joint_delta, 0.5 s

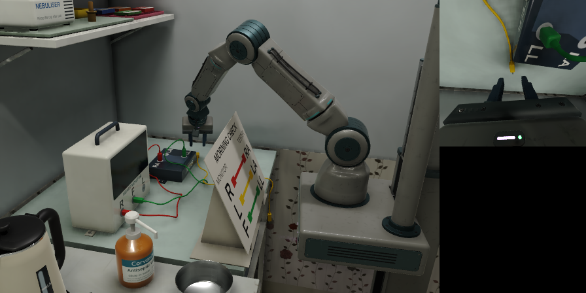R joints 4 45 -31 99 0 23 52, 560 -333 65, 11 -44 -89, 97 24 0, 38. Torso joints 453. Base. Camera 217 1084 645, 16 -91 -38, -98 -19 2

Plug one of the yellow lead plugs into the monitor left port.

R503514502499504489504500 B500500500
